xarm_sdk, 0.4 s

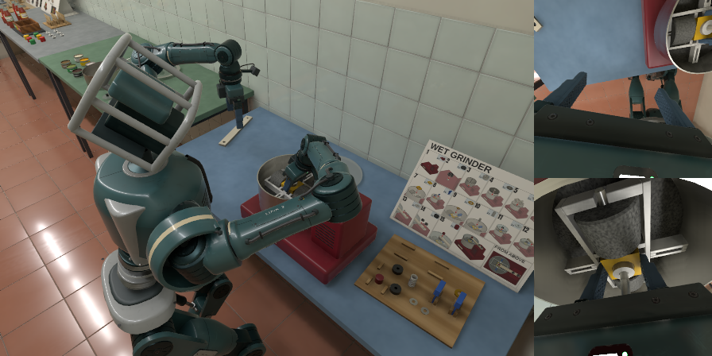R 451 33 178, -8 38 -92, -98 -21 -1, 51. L 360 249 353, -1 0 -100, -18 -98 0, 110. Base. Camera -25 -708 952, 35 68 -65, 87 -48 -4
right.set_servo_cartesian([451.5, 33.4, 177.5, -179.7, 23.0, -77.8])
right.set_gripper_position(395)
left.set_servo_cartesian([359.9, 248.7, 353.4, -179.9, 0.4, -10.3])
left.set_gripper_position(850)
base.move(0.0, 0.0, 0.0)

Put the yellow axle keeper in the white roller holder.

right.set_servo_cartesian([451.9, 33.4, 175.3, -179.7, 23.2, -77.8])
right.set_gripper_position(495)
left.set_servo_cartesian([359.7, 249.0, 353.3, -179.9, 0.4, -10.3])
